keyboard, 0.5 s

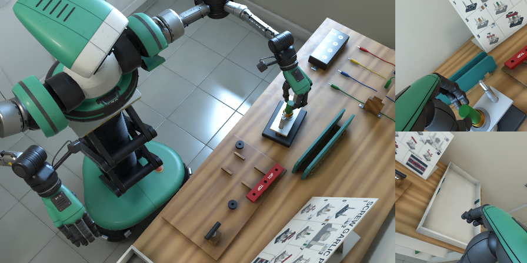R -318 1054 356, 0 100 0, 65 0 -76, 96, tips 15 -12 123, 21 106 124, 4 106 125, -13 107 122, -28 104 102. L 302 1196 807, -1 100 -9, -65 6 75, 18, tips 14 -26 124, 24 -59 125, 6 -59 125, -10 -43 56, -22 -42 51. Base. Camera 2223, -1 86 50, 100 2 0

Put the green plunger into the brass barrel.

L> f12 x15
